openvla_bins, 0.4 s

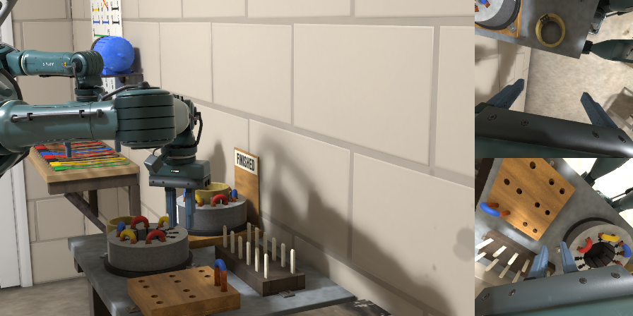R -110 124 1388, 1 98 20, -96 -5 28, 24. L -351 -21 1736, 3 98 21, -92 11 -38, 110. Base. Camera 1367, -2 -98 -20

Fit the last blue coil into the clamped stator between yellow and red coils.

156 140 86 126 70 117 56 128 128 128 128 128 128 255 128 128 128
